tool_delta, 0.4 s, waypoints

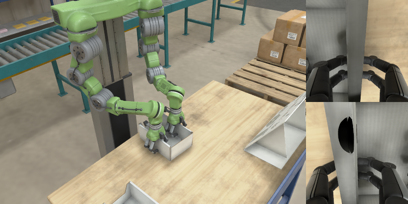R -31 1014 1029, 0 100 0, 76 0 66, 4, tips 20 -13 130, 18 7 130, -18 7 130, -18 -13 130. L 72 1008 1135, -1 100 -1, 75 2 66, 5, tips 19 10 127, 18 -12 128, -18 -12 128, -18 10 127. Base. Camera 1839, -3 57 82, 100 5 0

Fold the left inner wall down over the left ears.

R502498502500500499503t500498500i500502500m500501500r500498500 L500496502498500500503t500501500i500499500m500499500r500502500 B500500500
